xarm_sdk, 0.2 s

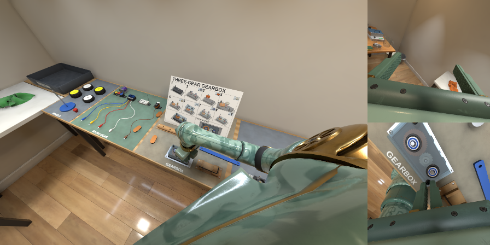R 330 -198 61, -1 1 -100, 24 -97 -1, 7. L 222 634 610, 32 95 -7, 91 -28 29, 110. Base. Head -31 48. Camera 105 -41 640, 57 -34 -75, -52 -85 0
right.set_servo_cartesian([330.1, -197.7, 61.2, -179.2, 0.3, 13.7])
right.set_gripper_position(56)
left.set_servo_cartesian([221.6, 634.4, 609.6, 103.7, -72.7, 148.4])
left.set_gripper_position(850)
base.move(0.0, 0.0, 0.0)
head.move(-31.3, 48.5)

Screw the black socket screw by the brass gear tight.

right.set_servo_cartesian([330.6, -195.4, 60.9, -179.5, 0.5, -8.2])
right.set_gripper_position(0)
base.move(0.1, 0.0, 0.0)
head.move(-31.2, 48.4)
